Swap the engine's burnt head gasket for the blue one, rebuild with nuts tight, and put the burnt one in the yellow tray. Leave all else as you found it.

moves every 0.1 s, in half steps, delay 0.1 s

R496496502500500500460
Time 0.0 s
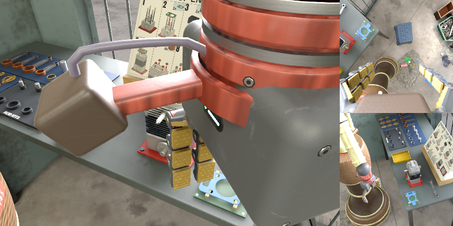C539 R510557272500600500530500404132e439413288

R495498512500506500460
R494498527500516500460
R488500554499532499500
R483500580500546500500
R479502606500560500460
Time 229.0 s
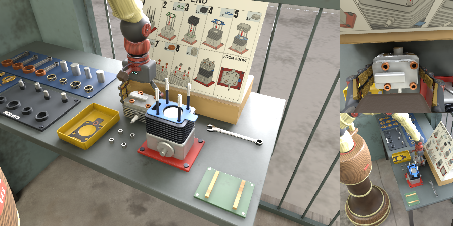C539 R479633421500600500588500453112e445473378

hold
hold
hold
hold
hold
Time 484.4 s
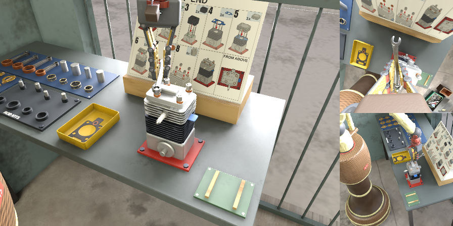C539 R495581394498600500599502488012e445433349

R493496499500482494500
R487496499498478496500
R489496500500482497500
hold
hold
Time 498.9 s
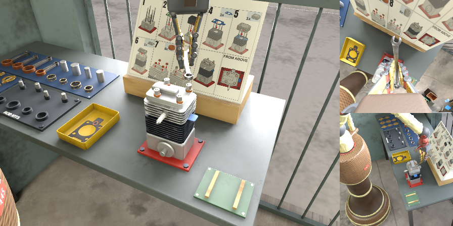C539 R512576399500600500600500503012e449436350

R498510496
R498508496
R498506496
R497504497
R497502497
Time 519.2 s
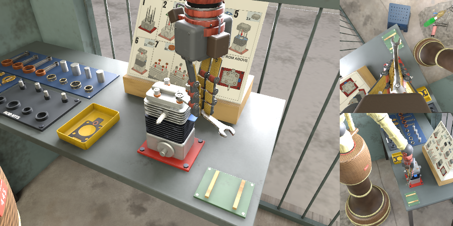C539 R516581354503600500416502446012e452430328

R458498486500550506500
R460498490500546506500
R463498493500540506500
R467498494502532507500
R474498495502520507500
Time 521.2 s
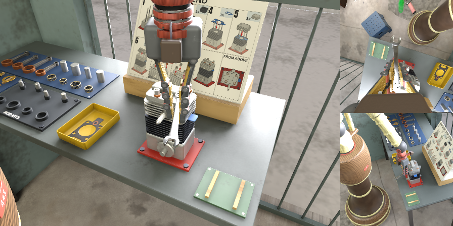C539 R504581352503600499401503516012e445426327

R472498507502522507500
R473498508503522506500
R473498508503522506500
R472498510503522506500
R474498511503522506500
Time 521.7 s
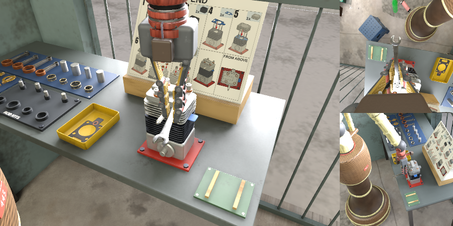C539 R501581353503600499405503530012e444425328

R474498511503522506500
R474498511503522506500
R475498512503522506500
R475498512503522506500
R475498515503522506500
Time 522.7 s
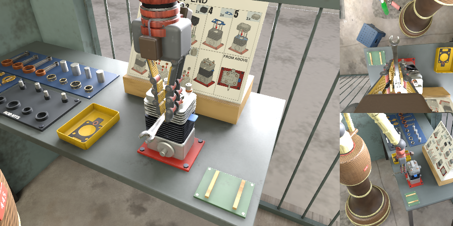C539 R499581354503600498414503550014e442424329

R494496503500500500500
hold
R493496505
hold
hold
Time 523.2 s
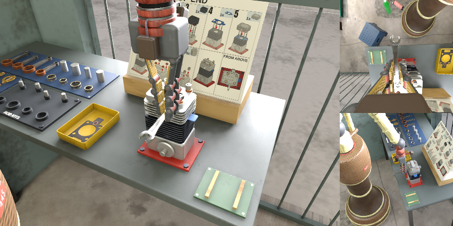C539 R499581354506600497412506547013e442425329

R496496504506500508500
R501496501508490512500
R504496498506484511500
R508496497503480506500
hold
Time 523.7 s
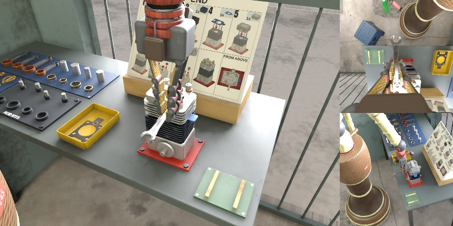C539 R499581353499600501408498540012e446426328

R501496499501492499500
hold
R499496501
hold
hold
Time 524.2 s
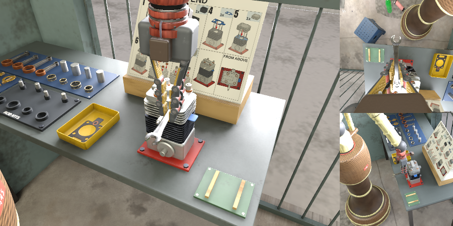C539 R500581353499600501407499536012e446426328

R499496499500500500500
R497496497500502500500
hold
hold
hold
hold
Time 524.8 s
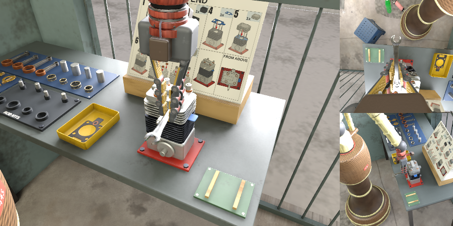C539 R500581353499600500407499536012e446426327

R497494497500500497500
R497492497
R497490497
R500490497
R500490497
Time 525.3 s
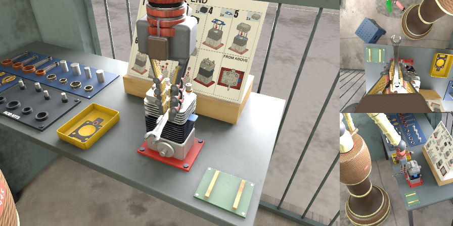C539 R500580353500600500407500536012e445425327

R500490497
hold
hold
hold
R497480497
R497462497500496500500
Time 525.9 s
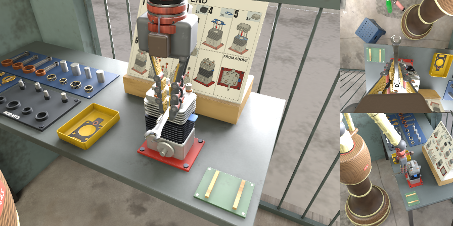C539 R500579353500600500407500536012e445424327

R496456504501476499500
R491466510500450500500
R488480519500420500500
R488490525500398500500
R486498527500388500500
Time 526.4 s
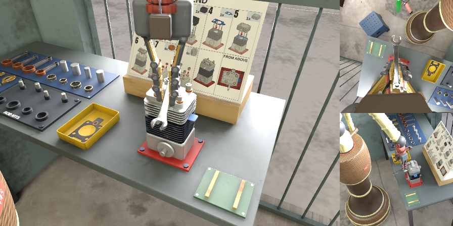C539 R499572355500600500400500506012e440420326

R484498526500386500500
R483496525500384500500
R484496526500384500500
R484496526500384500500
R483496528500386500500
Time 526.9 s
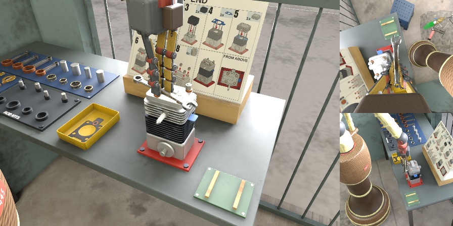C539 R495572363500600500440500420012e438420330

R484496526501386499500
R486496527501386499500
R484496526500384500500
R486496527500384500500
R484496526500386500500
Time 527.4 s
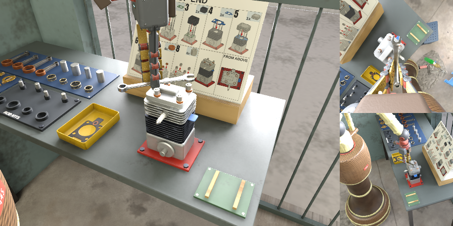C539 R492572370500600500535500406012e436421333

R484496526500386500500
R484496526500386500500
R486496527501384499500
R486496527503384500500
R484496526501386499500
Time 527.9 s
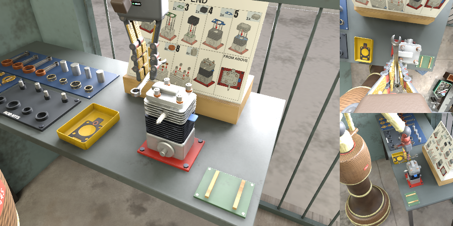C539 R488572378500600500598500478012e435421337

R484496526500386500500
R484496526500384500500
R484496526500384500500
R484496526501388499500
R485498525501396499500
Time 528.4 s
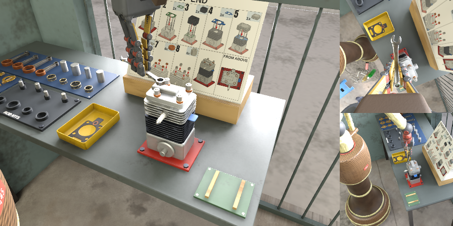C539 R485572385500600500571500570012e433422341

R487502520501410499500
R491510513501440501500
R496514504501470501500
R499510499
R498502496501498499500
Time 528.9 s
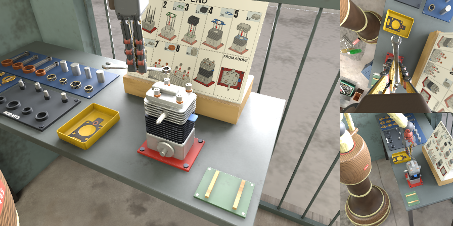C539 R482574390499600501515500599012e433424344

hold
hold
hold
hold
hold
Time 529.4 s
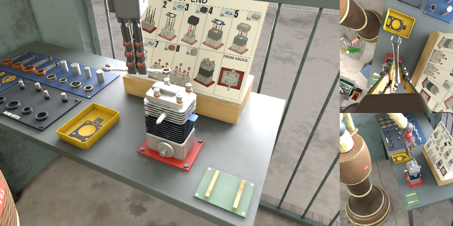C539 R482575390500600501514499599012e433424344

R499502499
R499508499
R497512500
R497510500
R499510499500500500500
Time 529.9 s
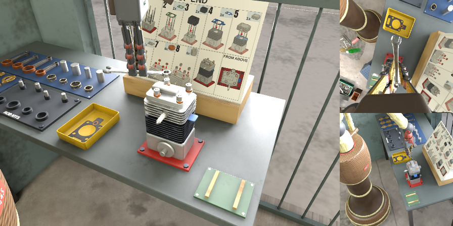C539 R482577390500600501514499599012e434425345

R499508499
R500506497
R500502497
R498502496
R497502497
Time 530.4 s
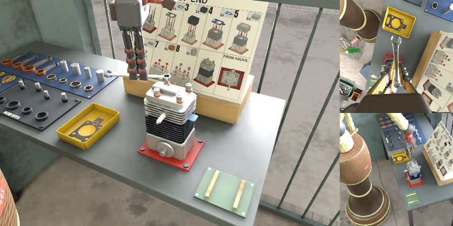C539 R482580390500600501514499599012e435427346

R497504497
R497504497
hold
R497502497500500503500
R497502497
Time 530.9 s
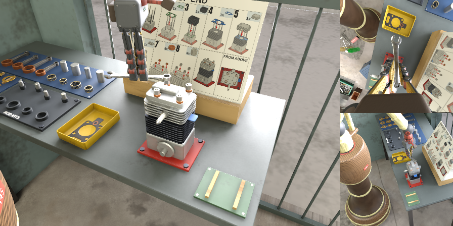C539 R482580390501600501514499599012e435427347

hold
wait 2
R497502494
R495502493
hold
hold
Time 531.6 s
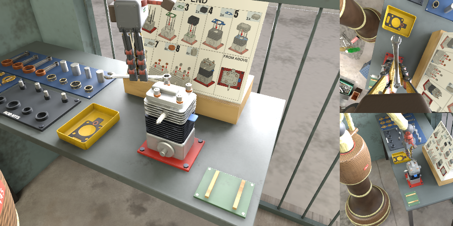C539 R482580390501600500514499599012e435427346

hold
R497498497
hold
hold
hold
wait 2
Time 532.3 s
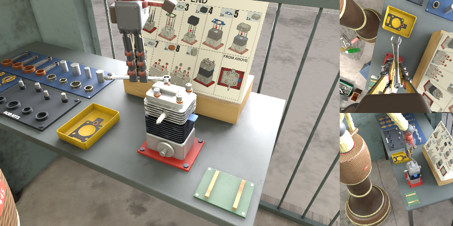C539 R482581390500600500514499599012e436427347

R497498497
R497500497
R499500499500504500500
R500500508500520500500
R502498521500538500500
R507498525501544501500
R508498524503542503500
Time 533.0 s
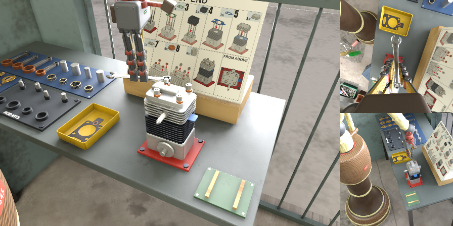C539 R483582392501600499526500597012e436428348

R511498524504542501500
R514498524503548500500
R519498526503552500500
R524498525503556500500
R529498524503560500500
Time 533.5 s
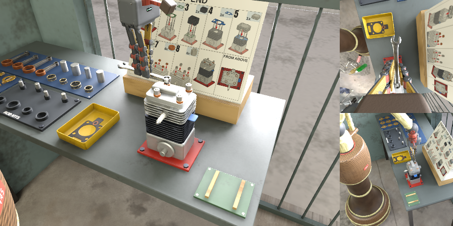C539 R486582398500600499561501579012e438431352

R533498523504562498500
R538498518504564498500
R539498514504564498500
R540498510503562497500
R541498505504560496500
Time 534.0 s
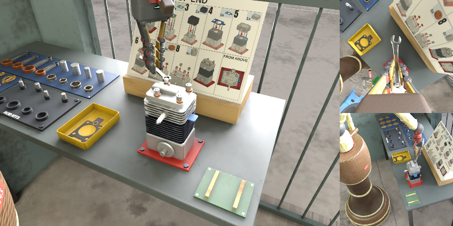C539 R492582403498600499592502540012e442435354

R540498501504558496500
R541498497501556496500
R538498494501550496500
R535498491501544496500
R529498489501538496500
